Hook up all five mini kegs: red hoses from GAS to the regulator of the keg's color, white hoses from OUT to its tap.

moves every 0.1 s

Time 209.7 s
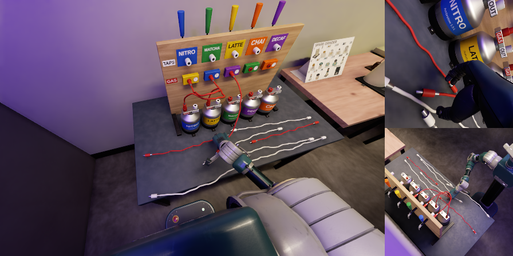C556 R541666332535592516459500591055t515512624i523582625m507582625r490540566l479539559e589621241 E484556

R489494495495491495500
R488501494492487493500
R488505495491485493500
R489506495491485493500
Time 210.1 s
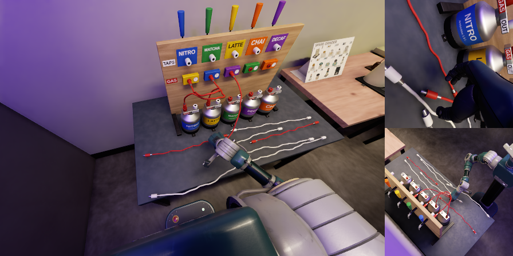C556 R536665329541590513444513582055t515512624i523582625m507582625r490540566l479539559e591620248 E484556

R494508497493488494500
R499508499495491496500
R501505499
hold
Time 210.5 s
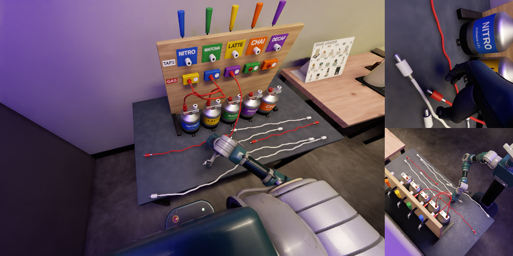C556 R535668329545589512435523572055t515512624i523582625m507582625r490540566l479539559e593619253 E484556

R499500499500500500500
hold
R500501499t500504500i500497500m500497500
R504505500t500510500i500492500m500491500
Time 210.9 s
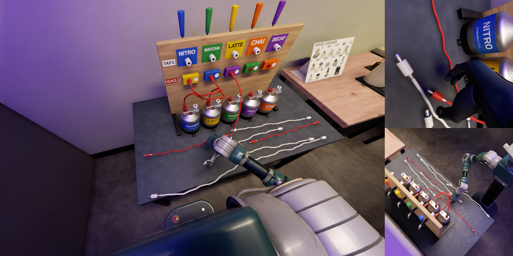C556 R535669329545589512435523572054t515512624i523581625m507582625r490540566l479539559e593619253 E484556

R508509501t500513500i500488500m500488500
R508512501t500511500i500488500m500488500
R506513501t500502500i500498500m500498500
R503510500t501515496i499493498m499492497r500500498l500500499
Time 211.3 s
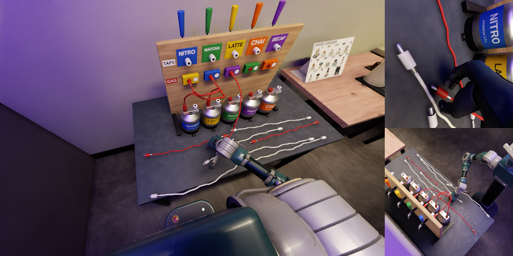C556 R539674330545589512435523572031t515524624i523570625m507570625r490540566l479539559e594618252 E484556

R501508499t500502500i500496500m500497500r499500500l500500501
Rt500502500r500500501l500500501
Rt500507498i500496499m500496499r500500499l500500499
Rt500499500i501500500m500499500r501500500l501500500
